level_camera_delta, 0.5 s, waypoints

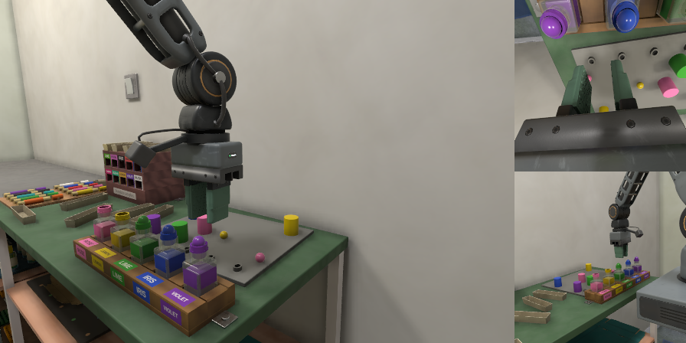R -75 135 426, -1 100 -1, -84 0 54, 27. Base. Camera 250, 0 18 98, 100 1 0

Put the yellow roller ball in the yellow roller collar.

R504547642501511499500 B500500500
